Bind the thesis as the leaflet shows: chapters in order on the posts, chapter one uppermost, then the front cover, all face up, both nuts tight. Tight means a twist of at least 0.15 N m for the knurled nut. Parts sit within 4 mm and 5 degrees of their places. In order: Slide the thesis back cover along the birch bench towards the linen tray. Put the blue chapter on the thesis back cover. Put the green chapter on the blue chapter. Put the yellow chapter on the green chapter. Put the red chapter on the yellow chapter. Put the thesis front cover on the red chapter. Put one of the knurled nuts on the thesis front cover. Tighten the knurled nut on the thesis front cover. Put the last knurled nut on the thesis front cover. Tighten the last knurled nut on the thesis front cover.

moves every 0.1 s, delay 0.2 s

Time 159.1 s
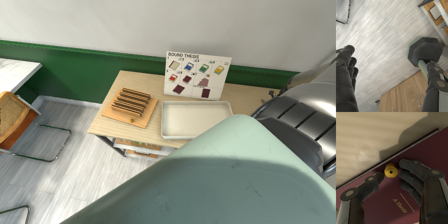C558 R659684360500600500600500500029t500476645i523522647m500522647r477522647e622556317 L334608229500600500585500552126t500576645i523426647m500426647r477426647e398493245 E468558

R498499498500504500500m500495500
R498498499500506500500t500504500i500495500m500495500r500495500
R498499499501515500500t500504500i500495500m500495500r500495500
R497499499501526500500t500504500m500499499
R496499500500539500500t500504500m500500499
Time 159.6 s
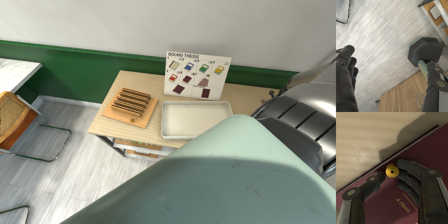C558 R658684360500600500600500493021t500479645i523517647m500518647r477518647e622556318 L334608229500600500585500552126t500576645i523426647m500426647r477426647e398493245 E468558

R496499501500549501500t500502499m500496499
R496499502500553501500t500507497i500496498m500492498r500496498
R497499502499555500500t500512494i500493497m500489497r500494497
R498499502500555500500t500513494r500494497
R499499502500555500500i500493498m500489497r500495499
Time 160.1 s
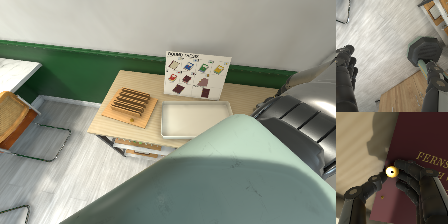C558 R656684361500600500559500419016t500484644i523513646m500517647r477512646e622556317 L334608229500600500585500552126t500576645i523426647m500426647r477426647e398493245 E468558

R500499503500555500500
R500498502500554500500t500512495r500499500
R501498502500554500500
R502499502500555500500
R503499501500555500500
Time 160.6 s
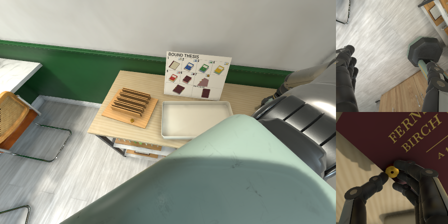C558 R656684363500600500460500408014t500484643i523512646m500516647r477506644e621559317 L334608229500600500585500552126t500576645i523426647m500426647r477426647e398493245 E468558

R503499500500555500500
R504499499500555500500
R504498498500554500500
R504498497500554500500
R503498496500554500500
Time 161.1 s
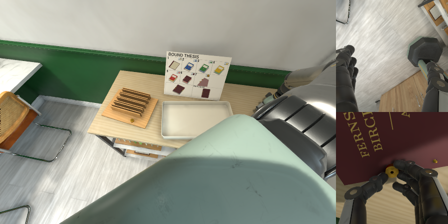C558 R658685364500600500401500488014t500484644i523512646m500516647r477507644e621561317 L334608229500600500585500552126t500576645i523426647m500426647r477426647e398493244 E468558

R503498495500555500500
R502498495500555500500
R502498494500554500500
R501498493500554500500
R500498493499554500500
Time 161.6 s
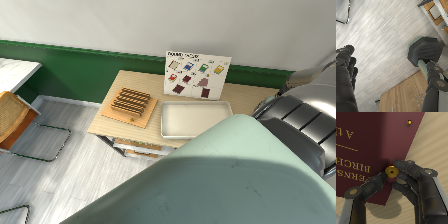C558 R660685363499600500440499580015t500484644i523512646m500516647r477507644e621560317 L334608229500600500585500552126t500576645i523426647m500426647r477426647e398493244 E468558

R499498493499554500500m500488495
R498498494500555500500
R498498494500554500500
R497498494499555500500
R496498495499551500500
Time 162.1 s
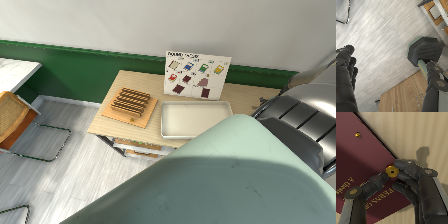C558 R660685361500600501528499596014t500485643i523513646m500517647r477507644e622558317 L334608229500600500585500552126t500576645i523426647m500426647r477426647e398493244 E468558

R498498496500531500500
R499498497500511500500
hold
Rt500511496i500493497m500488496
Rt500508497i500495498m500491497
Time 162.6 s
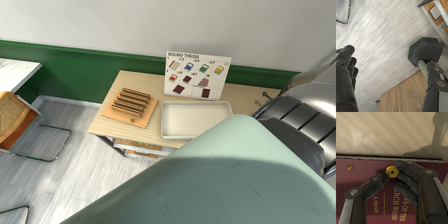C558 R659685359500600500583500556014t500485643i523513646m500517647r477507644e622557317 L334608229500600500585500552126t500576645i523426647m500426647r477426647e398493244 E468558

R500497498500499500500t500503499i500498499m500497499
R500497498500497500500t500500499i500501500m500501500
R501496499500495500500t500499500r500501500
R501495499501493500500r500502500
R502495500501485500500t500499500i500501500m500501500
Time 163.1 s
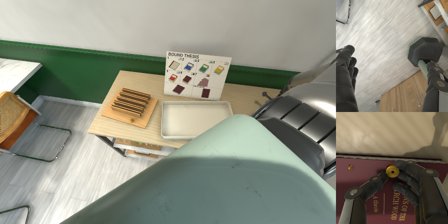C558 R659684360500600500581500559018t500484644i523515647m500519647r477507644e622557317 L334608229500600500585500552126t500576645i523426647m500426647r477426647e398493244 E468558

R502496501500474500500t500497500i500502500m500503500r500504501
R501497501500461500500t500494500i500507499m500505499r500510501
R501497502500451500500t500494501i500507500m500503500r500511502
R501498503500447500500r500510502
R500499503501446500500
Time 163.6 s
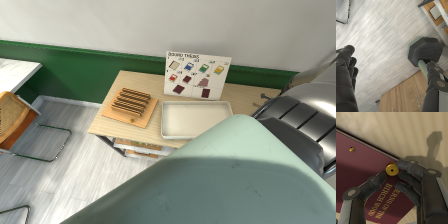C558 R660683361500600500535500594026t500479644i523520646m500522646r477516645e622557317 L334608229500600500585500552126t500576645i523426647m500426647r477426647e398493245 E468558

R499499502501446500500r500504501
R498498502500445500500t500499500
R497499502500446500500t500499500
R497499502501446499500
R496498501501445499500
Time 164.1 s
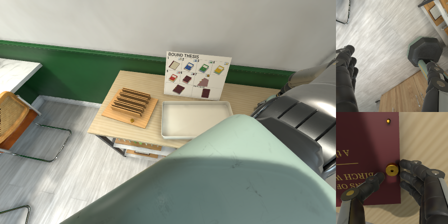C558 R660683363499600500437500578028t500477645i523522647m500523647r477522647e622559317 L334608229500600500585500552126t500576645i523426647m500426647r477426647e398493245 E468558

R496498500500445500500
R495499499500446500500
R495499499501446500500
R496498498501446499500
R496498497500445499500
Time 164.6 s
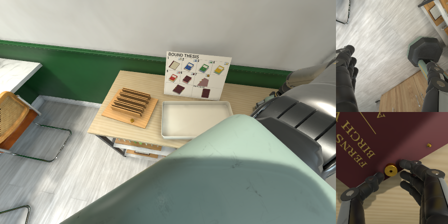C558 R658683364500600500400500496029t500476645i523522647m500523647r477522647e621558317 L334608229500600500585500552126t500576645i523426647m500426647r477426647e398493245 E468558

R496499496500445500500
R497499496500445500500
R498499495500446500500
R498499495501446500500
R499498495501445500500
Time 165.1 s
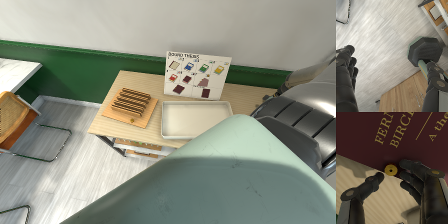C558 R656683363500600500453500412029t500476645i523522647m500523647r477522647e621556318 L334608229500600500585500552126t500576645i523426647m500426647r477426647e398493245 E468558

R500498494500445500500
R501499495500446500500
R502499495501446500500
R502500496501446500500
R503501496500446499500
